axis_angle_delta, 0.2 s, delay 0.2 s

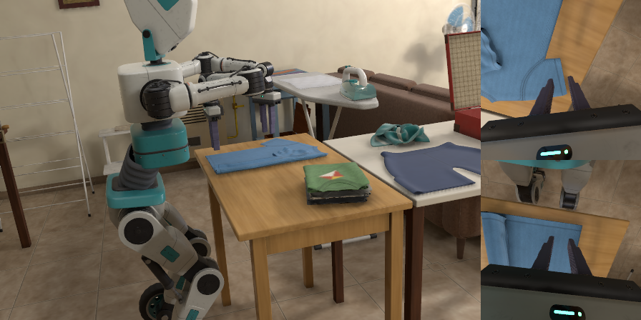R 262 98 54, 0 -1 -100, 1 100 -1, 33. L 516 206 56, -1 0 -100, -48 88 1, 34. Base. Camera -39 -1706 582, 20 93 -31, 97 -24 -9

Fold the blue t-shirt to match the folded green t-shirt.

right position: -0.8 2.7 -2.3; rotation: 0.98 0.19 -0.09 0.4; gripper: 2.9
left position: 1.4 -1.1 -2.5; rotation: 0.01 -0.25 0.97 2.6
base: 0.0 0.0 0.0
